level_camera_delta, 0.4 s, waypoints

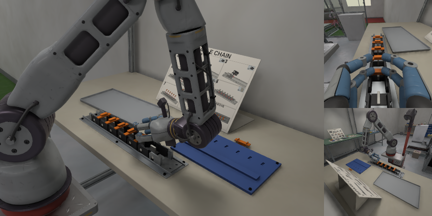R -52 421 749, -65 38 66, 71 1 70, 19, tips 18 -19 145, 18 16 144, -18 15 144, -18 -16 144. Base. Camera 1341, 1 42 91, 100 -3 0

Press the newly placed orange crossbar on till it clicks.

R500509500500500501514t500493502i500508503m500510503r500490503 B500500500
